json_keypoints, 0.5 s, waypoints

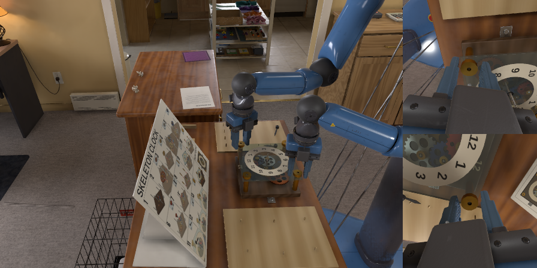R 506 -29 94, -1 0 -100, 90 44 0, 35. L 350 127 95, 0 0 -100, 96 -26 0, 35. Base. Camera 644 834 752, 0 -81 -58, -100 2 -2
{"right": {"points": [506.7, -29.2, 214.3, 481.4, -41.2, 94.4, 530.7, -16.8, 94.1]}, "left": {"points": [350.1, 127.2, 215.0, 376.7, 119.9, 95.0, 323.6, 134.4, 95.0]}, "base": [0.0, 0.0, 0.000]}

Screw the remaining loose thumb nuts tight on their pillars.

{"right": {"points": [505.6, -28.7, 213.9, 504.2, -38.8, 93.9, 506.7, -18.9, 93.8]}, "left": {"points": [350.4, 127.4, 215.3, 357.8, 133.9, 95.3, 342.7, 120.7, 95.3]}, "base": [0.0, -0.1, 0.000]}
